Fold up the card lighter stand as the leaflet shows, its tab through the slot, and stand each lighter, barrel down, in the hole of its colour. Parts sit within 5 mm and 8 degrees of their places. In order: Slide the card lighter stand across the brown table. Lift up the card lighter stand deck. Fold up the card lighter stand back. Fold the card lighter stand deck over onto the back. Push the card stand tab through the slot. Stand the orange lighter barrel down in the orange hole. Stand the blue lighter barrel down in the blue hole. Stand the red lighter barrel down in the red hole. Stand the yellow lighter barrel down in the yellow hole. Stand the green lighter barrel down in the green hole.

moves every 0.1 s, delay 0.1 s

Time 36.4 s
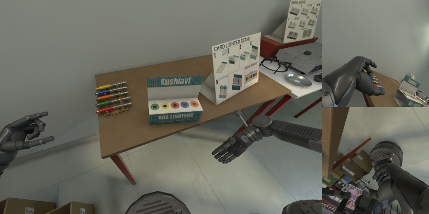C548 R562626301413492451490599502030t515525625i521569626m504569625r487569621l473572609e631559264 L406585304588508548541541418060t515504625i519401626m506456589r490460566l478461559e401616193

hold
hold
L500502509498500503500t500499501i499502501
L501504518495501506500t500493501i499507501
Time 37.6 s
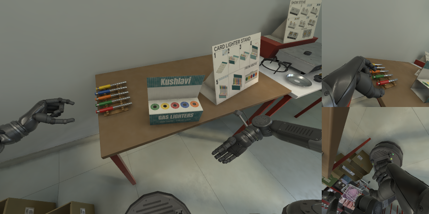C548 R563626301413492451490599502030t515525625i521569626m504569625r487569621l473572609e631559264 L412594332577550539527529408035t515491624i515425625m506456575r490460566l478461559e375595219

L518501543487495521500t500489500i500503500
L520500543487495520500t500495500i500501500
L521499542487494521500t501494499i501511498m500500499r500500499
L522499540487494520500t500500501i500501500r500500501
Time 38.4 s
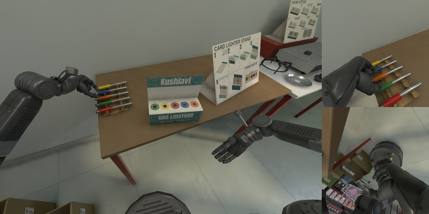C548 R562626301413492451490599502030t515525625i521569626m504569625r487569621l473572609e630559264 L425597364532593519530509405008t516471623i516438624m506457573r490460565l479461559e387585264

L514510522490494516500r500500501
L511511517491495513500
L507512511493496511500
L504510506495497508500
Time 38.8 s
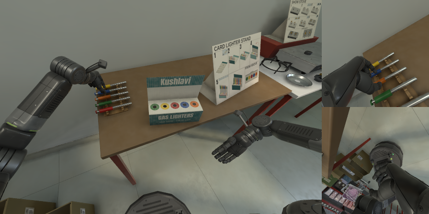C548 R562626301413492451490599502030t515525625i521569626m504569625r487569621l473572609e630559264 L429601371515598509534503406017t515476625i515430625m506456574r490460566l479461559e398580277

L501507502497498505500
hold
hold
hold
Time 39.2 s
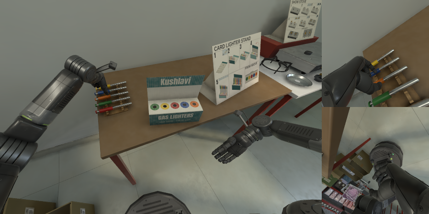C548 R562626301413492451490599502030t515525625i521569626m504569625r487569621l473572609e630559264 L429604372509599505536502407017t515476625i515430625m506456574r490460566l479461559e400579278

hold
hold
L500498498
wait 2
L499499498
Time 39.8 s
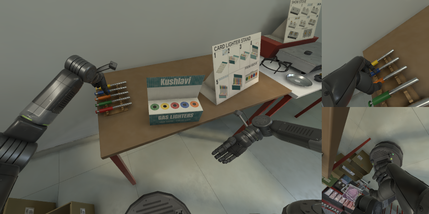C548 R562626301413492451490599502030t515525625i521569626m504569625r487569621l473572609e630559264 L430603371509599505536502407017t515476625i515430625m506456574r490460566l479461559e400579278

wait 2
L499505499
L498512499
L497518499
L497519499
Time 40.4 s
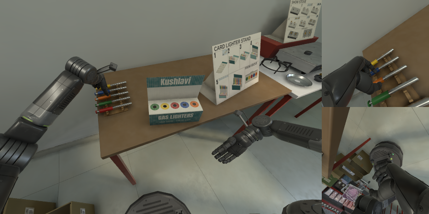C548 R562626301413492451490599502030t515525625i521569626m504569625r487569621l473572609e630559264 L429607372509599505536502407017t515476625i515430625m506456574r490460566l479461559e399581277

L498517499
L498514498501500500500
L499507499
hold
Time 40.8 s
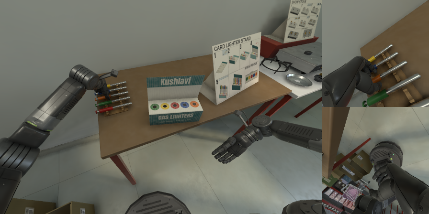C548 R562626301413492451490599502030t515525625i521569626m504569625r487569621l473572609e630559264 L429613371509599506536502407017t515476625i515430625m506456574r490460566l479461559e399584276

hold
hold
Lt500496500i500503500
Lt500490500i500508500
Lt500496500i500505500
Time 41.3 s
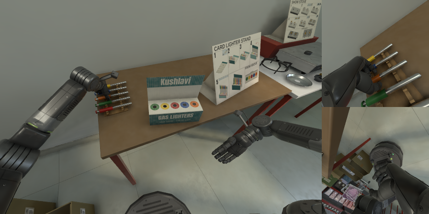C548 R562626301413492451490599502030t515525625i521569626m504569625r487569621l473572609e630559264 L429613372509599506536503407015t515474625i515432625m506457574r490460566l479461559e400584276

Lt500494499i500505499m500500499r500500499
L499499499t500491497i501507497m500500497r500500497l500500497
Lt501487495i502511496
Lt501488496m500500497r500500497
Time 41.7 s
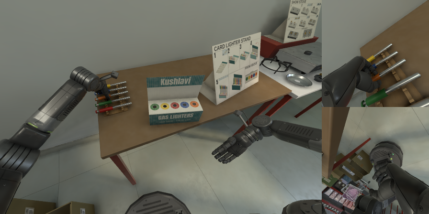C548 R562626301413492451490599502030t515525625i521569626m504569625r487569621l473572609e630559264 L429613372509599506536503407006t515468624i516439624m506456572r490460564l479460558e399584276

Lt501487496i502510497m500500497r500500497l501500498
L499497499t501488497m500500497r500500497l501499498
L499488499m500500497r500500497l501499498
L500476498501501500500m500500497r500500497l500500498
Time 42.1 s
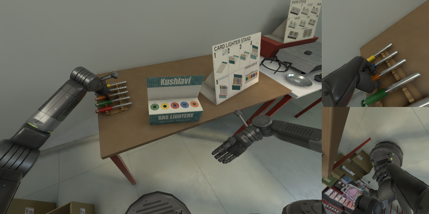C548 R562626301413492451490599502030t515525625i521569626m504569625r487569621l473572609e630559264 L429613371509599506536503407005t515468624i516439624m507456569r490460561l479460555e399584276

L505464491504505504500
L512458482509511509500m500500497r500499497l500500498e484488494
L521456469513516514500
L528459458516518517500
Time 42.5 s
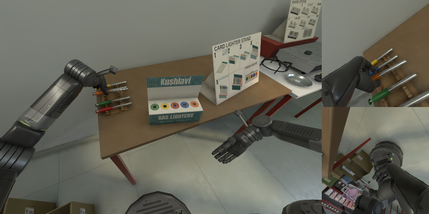C548 R562626301413492451490599502030t515525625i521569626m504569625r487569621l473572609e630559264 L433598366500599516524515404005t515467624i516438624m507456565r490459557l479460552e394580274

L535463453517519518500m500499498r499499499l500499499
L540467453518519518500
L545470456518519517500
L551472459518519517500r500498499l500499499e503496505
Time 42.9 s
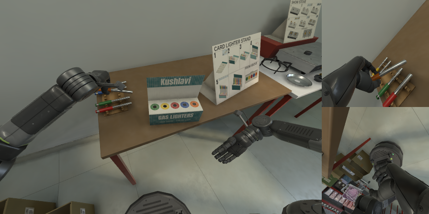C548 R562626301413492451490599502030t515525625i521569626m504569625r487569621l473572609e630559264 L447585350484590541494540409005t515467624i516438624m507455563r490458557l478459551e389580270

L557474463518519518500e513494515
L561476469518518518500e522494522
L564480476519517518500e531496527
L567481482519517518500e538494530
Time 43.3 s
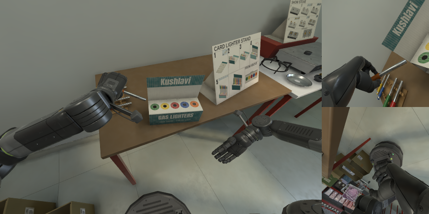C548 R562626301413492451490599502030t515525625i521569626m504569625r487569621l473572609e630559264 L466576340477575562466554423005t515467624i516438624m507455563r490457556l478458551e397578277

L568485489519516518500e542492530
L570486495519515518500e545489529
L569489501519514517500e545487525
L568490505518514517500e545486522
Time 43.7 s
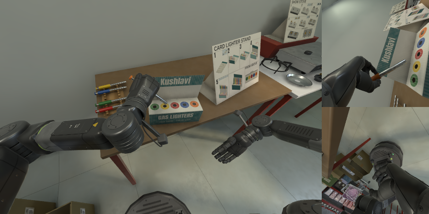C548 R562626301413492451490599502030t515525625i521569626m504569625r487569621l473572609e630559264 L496569338477547585436558450005t515467624i516438624m507455563r490457556l478458551e413574288

L569493509518514518500e545485519
L567496511517513517500e544486516
L558502510515511515500e539489511
L547508508512509513500t503489497e532501505
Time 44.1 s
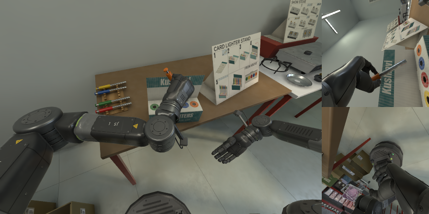C548 R562626301413492451490599501030t515525625i521569626m504569625r487569621l473572609e630559264 L522567342484522596417550475005t515467624i516438624m507455563r490457556l478458551e429569294

L530513506509507510500e521515499
L517515504506505506500e511523495
L506511502503503503500e504518495
hold
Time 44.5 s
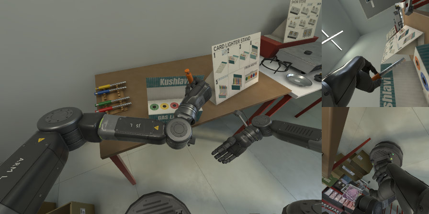C548 R562626301413492451490599502030t515525625i521569626m504569625r487569621l473572609e630559264 L531571344489511599411542485006t517467624i516439624m507455563r490457556l478458551e435575293

hold
hold
hold
hold
L498499500t500489497
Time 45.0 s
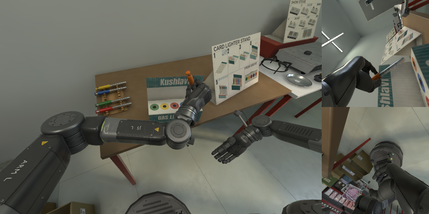C548 R562626301413492451490599502030t515525625i521569626m504569625r487569621l473572609e630559264 L531572344489511599411542485006t517467624i516439624m507455563r490457556l478458551e435575293

hold
hold
hold
L495504499500500501500e499510497
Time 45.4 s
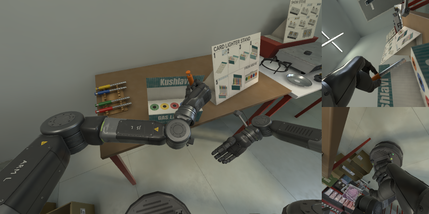C548 R562626301413492451490599502030t515525625i521569626m504569625r487569621l473572609e630559264 L531572344489511599411542485006t516467624i516439624m507455563r490457556l478458551e435575293

L492510498500499502500e496518494
L490513498500499502500e493519493
L491511498
L496511499
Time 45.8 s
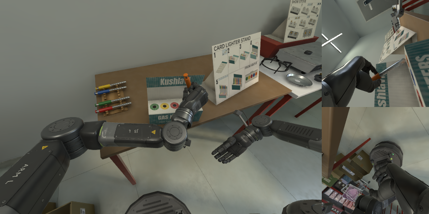C548 R562626301413492451490599502030t515525625i521569626m504569625r487569621l473572609e630559264 L527576344488511599410540485006t516467624i516439624m507455563r490457556l478458551e432581291

L502511499
L504507499
hold
hold
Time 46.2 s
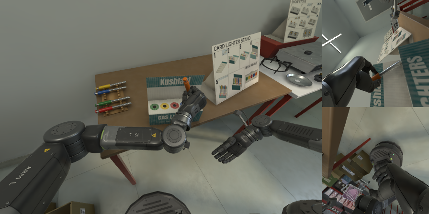C548 R562626301413492451490599502030t515525625i521569626m504569625r487569621l473572609e630559264 L529579344488511599410540485006t516467624i516439624m507455563r490457556l478458551e433583290

hold
L504501500500500504500
L510504501499500509500e511500501
L515508501499500514500e516501501
L516511500498500516500e518498502
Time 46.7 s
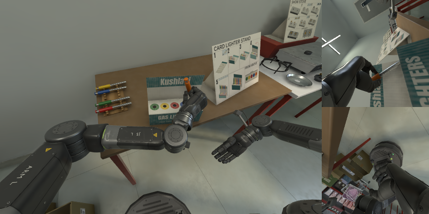C548 R562626301413492451490599502030t515525625i521569626m504569625r487569621l473572609e630559264 L532581344487511599406531484006t516467624i516439624m507455563r490457556l478458551e436583290

L515513501498500518500e519496503
L514513501498500519500e519498502
L512515500498500518500e517500500
L508517500498500514500e514505498
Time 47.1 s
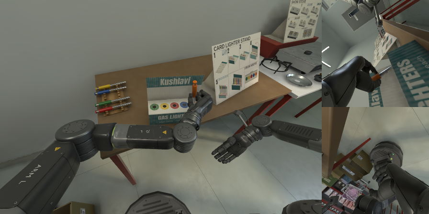C548 R562626301413492451490599501030t515525625i521569626m504569625r487569621l473572609e630559264 L537586345485510598402510484006t516467624i516439624m507455563r490457556l478458551e443582291

L505519499498501510500e509513494
L502519499
L500511499
L500504499500500501500
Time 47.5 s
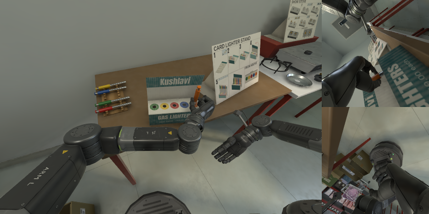C548 R562626301413492451490599502030t515525625i521569626m504569625r487569621l473572609e630559264 L539593345484510598401498484006t516467624i516438624m507455563r490457556l478458551e445586289

hold
L499499499500500500500
hold
hold
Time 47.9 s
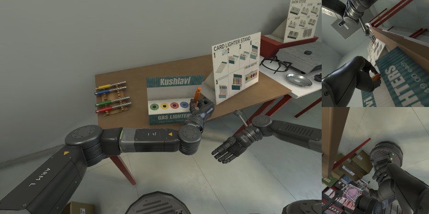C548 R562626301413492451490599502030t515525625i521569626m504569625r487569621l473572609e630559264 L539593345484510598401498484005t516467624i516438624m507455563r490457556l478458551e445586289

L499500499t501494498i501506498
L500501499t499500500i500501500
Lt500501500i500499500
Lt500501500i500498500
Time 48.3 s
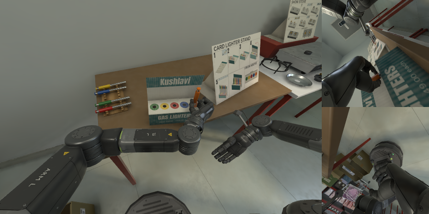C548 R562626301413492451490599502030t515525625i521569626m504569625r487569621l473572609e630559264 L539594345484510598401498484008t515469624i516437625m507455563r490457556l478458551e445587289

Lt501502500i500498500
Lt501503500i500497500
Lt500504500i500497500m500500501
Lt500505500i500497500m500501505r500501502l500501501
Li499497500m500500506r500502506l501502505
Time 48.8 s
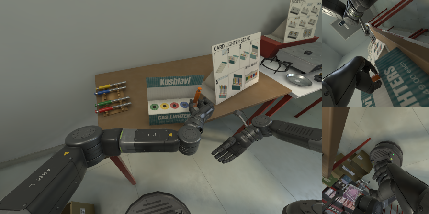C548 R562626301413492451490599502030t515525625i521569626m504569625r487569621l473572609e630559264 L539594345484510598401498484013t516472624i516433625m507455563r490457556l478458551e445587289

L499498498t500503500i499498501m500500506r500502504l501503505
L500497493i499498501m500500506r500501506l501502506
L501496486m500501504r500501505
L503495478m500501503l500500503e506510495
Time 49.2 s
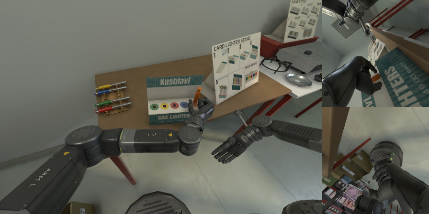C548 R562626301413492451490599502030t515525625i521569626m504569625r487569621l473572609e630559264 L539594344484510598401498484018t515476624i515430626m507456572r490459563l479461557e445587289

L503493472e508517490
L501486465499499498500m499500501r500500501l500500501
L494480461498497495500
L471482470495492488500e491510495
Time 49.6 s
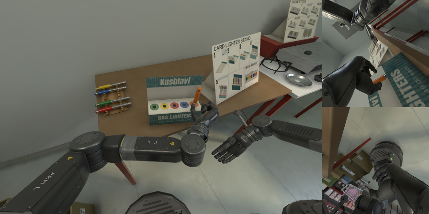C548 R562626301413492451490599502030t515525625i521569626m504569625r487569621l473572609e630559264 L540590333484511598401499484018t515476624i515430626m506457573r490460566l478461559e447593286

L447489483491487481500e473514492
L430496497489484477500e459519486
L425499502488483475500e456522480
L425502506487483476500e457521477
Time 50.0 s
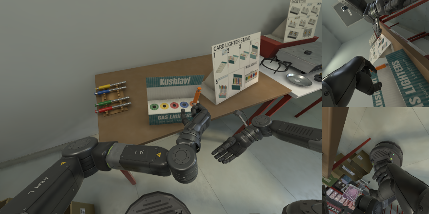C548 R562626301413492451490599502030t515525625i521569626m504569625r487569621l473572609e630559264 L521587327474527592407520468018t515476624i515430626m506457574r490460566l478461559e434599281

L425503509486482476500e458518476
L427503514486482477500e461513477
L428503520486481477500e464508478
L431503528486481478500
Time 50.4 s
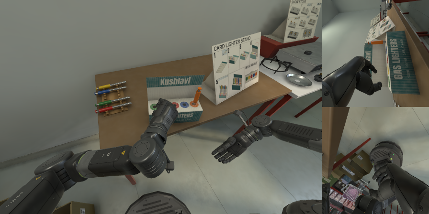C548 R562626301413492451490599502030t515525625i521569626m504569625r487569621l473572609e630559264 L493589330467553578427538443018t515476624i515430626m506457574r490460566l478461559e418604272

L434503537485480478500
L442504547485480479500
L449504555485480479500
L456503560486480479500e508488516
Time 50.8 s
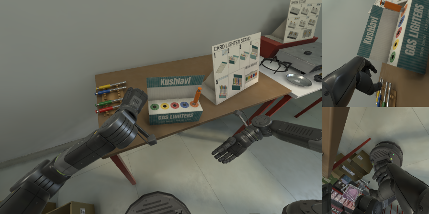C548 R562626301413492451490599502030t515525625i521569626m504569625r487569621l473572609e630559264 L469592344468576556457541420018t515476624i515430626m506457574r490460566l478461559e412604269

L459503562486479479500e513483523
L457503561486479480500e509474526
L453503556486479481500e499465526
L444501547487478481500e494463522
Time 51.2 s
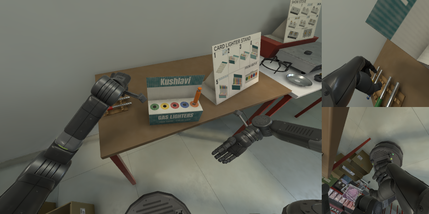C548 R562626301413492451490599502030t515525625i521569626m504569625r487569621l473572609e630559264 L453595366479593532491531405018t515476624i515430626m506457574r490460566l478461559e415595278

L439501538488478481500e496469518
L441506528489479482500
L449513520490481485500
L465518512492485489500
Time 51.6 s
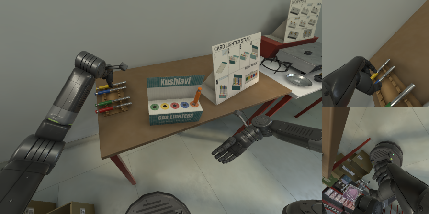C548 R562626301413492451490599502030t515525625i521569626m504569625r487569621l473572609e630559264 L430598380499599510527510404018t515476624i515430626m506457574r490460566l478461559e414585283

L480518506495489493500
L493512502498494497500
L497504500
hold
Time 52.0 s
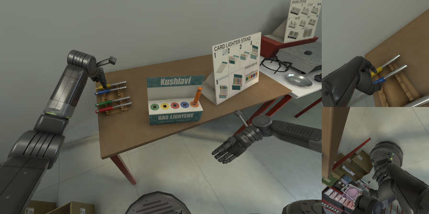C548 R562626301413492451490599502030t515525625i521569626m504569625r487569621l473572609e630559264 L425603382505600505537503407018t515476624i515430626m506457574r490460566l478461559e415584284

hold
hold
L499506499
L499513500
L498519500500500499500
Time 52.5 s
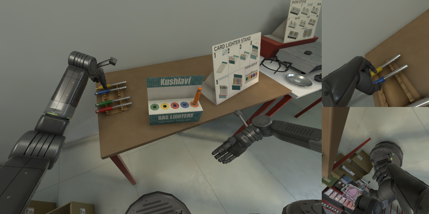C548 R562626301413492451490599502030t515525625i521569626m504569625r487569621l473572609e630559264 L425606382505600506537504407018t515476624i515430626m506457574r490460566l478461559e415585284

L498519500
L499517499
L499513499500501500500
L499508499
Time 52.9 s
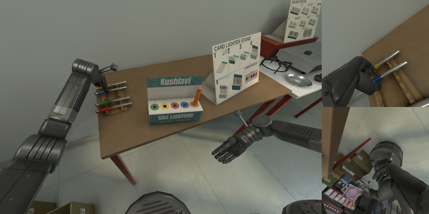C548 R562626301413492451490599502030t515525625i521569626m504569625r487569621l473572609e630559264 L425612382506600506537503407018t515476624i515430626m506457574r490460566l478461559e415588282

hold
hold
L500499499
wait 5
L500499499t500495500i500507500
Lt500490500i501512500
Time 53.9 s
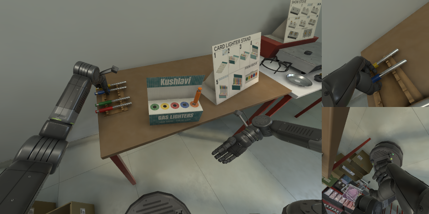C548 R562626301413492451490599502030t515525625i521569626m504569625r487569621l473572609e630559264 L425613382506600505536503407018t515476624i515430626m506457574r490460566l478461559e415588282

Lt499489500i500507499
Lt500497500i501506499
Lt500499499i500505499
Lt501494497i502510497m500500498r500500498l501499498
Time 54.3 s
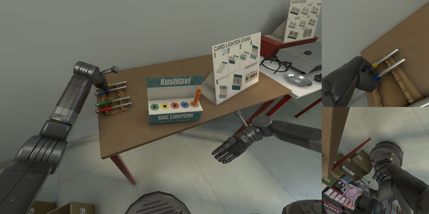C548 R562626301413492451490599502030t515525625i521569626m504569625r487569621l473572609e630559264 L425614382506600505536503407007t515470625i516439626m506457574r490460566l478461559e415589282

Lt501487496i502514495m501500497r500500497
Lm501500497l501500497
L500491499t501486496m500500497r500500497l500500498
L499480499m500500497r500500497l500500498
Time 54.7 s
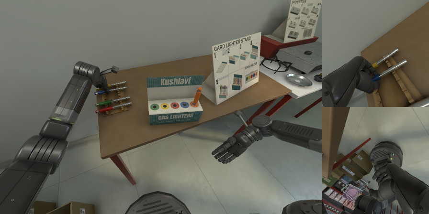C548 R562626301413492451490599502030t515525625i521569626m504569625r487569621l473572609e630559264 L425614382506600505536503407006t515470624i516441625m507456571r490460563l479461557e415588282

L504466492503503503500m500500497r500500497l500500498
L513457479507508508500
L524453464512513513500t502486496i502512496m500500497r500499497l500499498e480512484
L533456451515516516500e477517478
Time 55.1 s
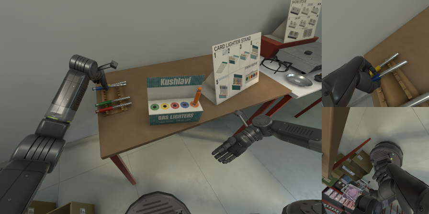C548 R562626300413492451490599502030t515525625i521569626m504569625r487569621l473572609e630559263 L429598376497599514527514405006t515470624i516441625m507456567r490460559l479460554e411589280

L540462443517518518500m500500497r500499497l500499498e479518476
L545468440518519519500e483516478
L549472442518519519500m500499498r500499498l500499498e489512483
L553477443518519520500e495509489
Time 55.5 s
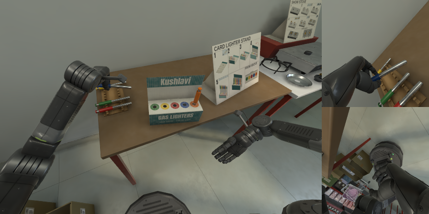C548 R562626301413492451490599502030t515525625i521569626m504569625r487569621l473572609e630559264 L442586359482592536502537407006t515469624i516441625m507456564r490459557l478459552e404595272

L558481448519519520500e502507496
L563484454520519520500e509506502
L567486464520519520500e518503510
L569485476520518521500e524498516
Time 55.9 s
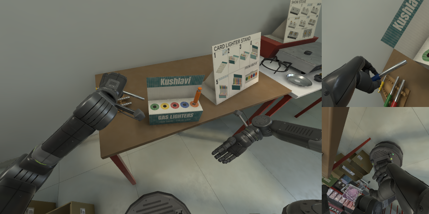C548 R562626301413492451490599502030t515525625i521569626m504569625r487569621l473572609e630559264 L465578341472572563468555423006t515469624i516441625m507455564r490458556l478458551e407597272

L569485487520518521500e526493520
L569483496521518521500e526488522
L566485502521518520500e524485522
L565486506521518521500e523482522
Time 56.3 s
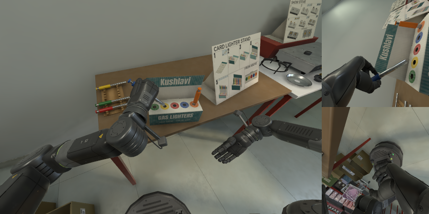C548 R562626301413492451490599502030t515525625i521569626m504569625r487569621l473572609e630559264 L494571338474540588434559453006t515469624i516441625m507455564r490458556l478458551e417594280

L561491508519517520500e521482519
L555496508518516518500e518483515
L542504506515513515500
L527511504511510511500
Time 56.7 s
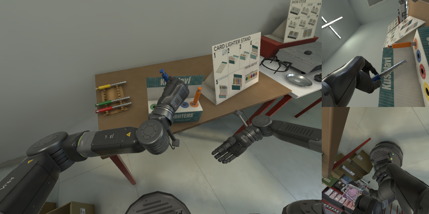C548 R562626301413492451490599502030t515525625i521569626m504569625r487569621l473572609e630559264 L516568342486513598414547482006t515469624i516441625m507455564r490458556l478458551e424588286

L512512502506507507500
L504507501503504503500
hold
hold
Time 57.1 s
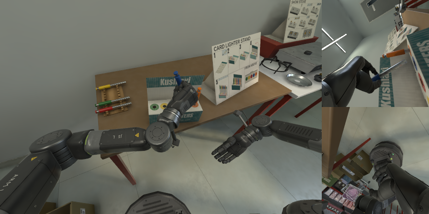C548 R562626301413492451490599502030t515525625i521569626m504569625r487569621l473572609e630559264 L520572342491506599410542490006t515469624i516441625m507455564r490458556l478458551e424588286

hold
L496504501499500499500
L494510502
L491513501499499499500
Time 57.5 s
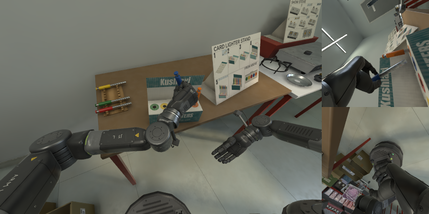C548 R562626301413492451490599502030t515525625i521569626m504569625r487569621l473572609e630559264 L519573343492507599410543489006t515469624i516441625m507455564r490458556l478458551e423589285

L491512499
L496510498
L502510499
L504507500
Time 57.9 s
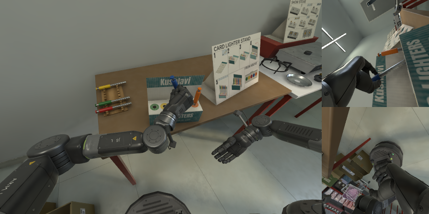C548 R562626301413492451490599502030t515525625i521569626m504569625r487569621l473572609e630559264 L518578343491508599411543488006t515469624i516441625m507455564r490458556l478458551e422592283

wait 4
L499499499
hold
L498499499
hold
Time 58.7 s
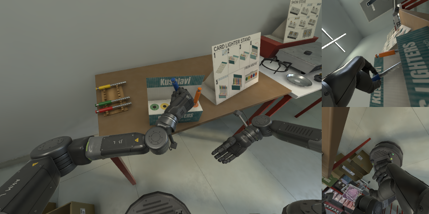C548 R562626301413492451490599502030t515525625i521569626m504569625r487569621l473572609e630559264 L518579343491508599411543488006t515469624i516441625m507455564r490458556l478458551e422593283

hold
hold
L504502500500500504500e504494506
L510505500499500508500e509490509
